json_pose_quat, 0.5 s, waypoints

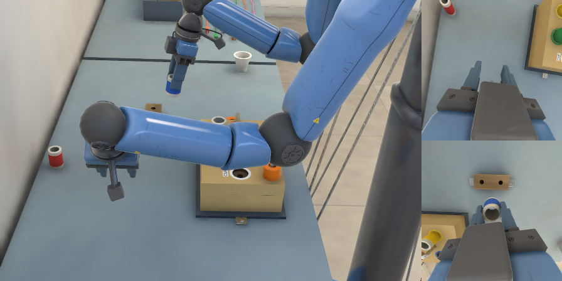R 443 -249 131, 24 5 -97, 21 -98 0, 38. L 540 171 150, 0 -57 -82, -100 0 0, 46. Base. Camera 398 1070 827, -4 -83 -56, -100 2 4
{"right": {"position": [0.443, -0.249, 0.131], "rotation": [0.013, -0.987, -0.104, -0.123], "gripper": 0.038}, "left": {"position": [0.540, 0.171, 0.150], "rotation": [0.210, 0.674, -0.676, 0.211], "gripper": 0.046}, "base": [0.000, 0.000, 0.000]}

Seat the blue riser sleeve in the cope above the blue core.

{"right": {"position": [0.304, -0.157, 0.179], "rotation": [0.019, -0.974, -0.202, -0.099], "gripper": 0.000}}
